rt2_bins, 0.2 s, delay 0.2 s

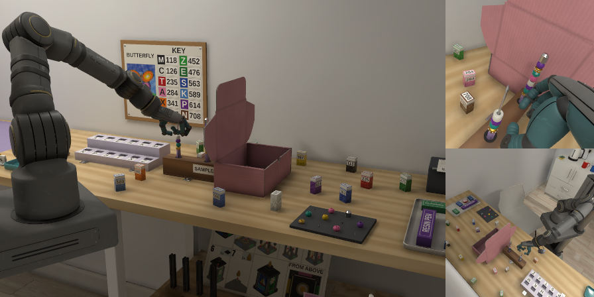R 503 235 128, 31 28 -91, 67 -74 0, 14, tips 14 21 90, 15 58 91, 5 37 62. Base. Camera -170 -1005 498, 54 80 -28, 83 -56 -1

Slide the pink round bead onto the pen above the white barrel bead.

0 116 111 124 126 131 98 211 128 128 128 128 128 128 128 128 128 128 128 128
